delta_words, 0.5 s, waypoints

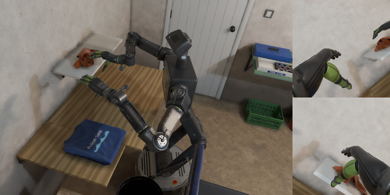R -260 887 1351, -73 67 10, -67 -74 10, 96, tips 15 -12 123, 21 105 124, 4 106 125, -12 107 121, -28 105 102. L -247 840 1045, -62 65 44, 53 76 -37, 96, tips 15 12 123, 21 -106 124, 4 -107 125, -13 -107 121, -27 -103 103. Base. Camera 1327, 5 65 76, 100 -7 0

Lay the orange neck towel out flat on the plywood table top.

R right 0 tipaway 0t500500500m500500500r500500501l500500500 L right 0 tipaway 0t500501499i500500501m500500500r500500500l500498499 B467472348
